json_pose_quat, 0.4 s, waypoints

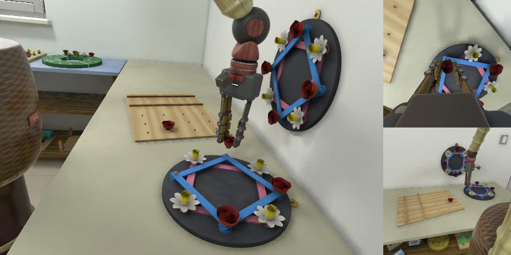R 733 -110 873, 0 0 -100, 66 -75 0, 31. Base. Camera 513 -656 1161, 18 89 -42, 98 -15 10
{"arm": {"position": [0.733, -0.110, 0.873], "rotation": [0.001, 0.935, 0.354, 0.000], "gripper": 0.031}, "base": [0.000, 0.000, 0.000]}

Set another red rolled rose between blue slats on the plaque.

{"arm": {"position": [0.734, -0.105, 0.848], "gripper": 0.030}}
